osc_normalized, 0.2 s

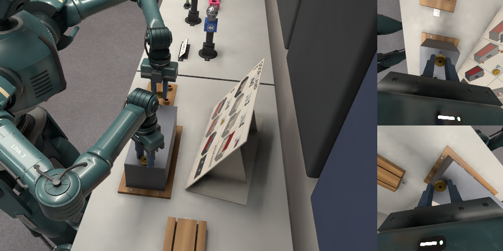R 419 -127 135, 0 0 -100, -76 65 0, 35. L 418 133 170, 0 0 -100, 100 -5 0, 24. Base. Camera 573 -832 927, -4 74 -67, 99 10 5

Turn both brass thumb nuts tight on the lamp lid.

[0.000, 0.000, 0.000, 0.000, 0.000, 0.000, 0.36, -0.001, -0.004, -0.033, 0.000, 0.000, 0.000, 1.00, 0.000, 0.000, 0.000]
